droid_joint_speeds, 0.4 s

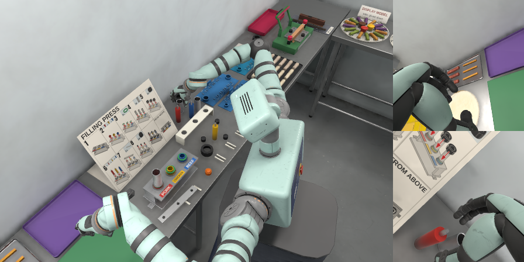R joints 111 90 -103 119 -135 70 -121, 533 -317 142, -1 0 -100, 97 -26 -1, 55, tips 12 6 105, 20 73 105, 5 73 105. L joints 52 122 -20 108 127 -83 61, 452 439 334, 0 0 -100, -97 -26 0, 21, tips 14 -16 90, 14 -62 92, 5 -37 63. Torso joints 180. Base. Camera 59 691 1181, 24 -62 -75, -93 -36 0

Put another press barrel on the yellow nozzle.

[-0.21, 0.05, 0.00, -0.47, 0.26, -0.44, -0.34, 0.32, 0.000, 0.000, 0.000, 0.000, 0.000, 0.000, 0.000, 0.000, 0.000, 0.00, 0.00, 0.00, 0.00, 0.00, 0.00, 0.00, 0.74, 0.000, 0.000, 0.000, 0.000, 0.000, 0.000, 0.000, 0.000, 0.000, 0.000, 0.000, 0.000, 0.000]
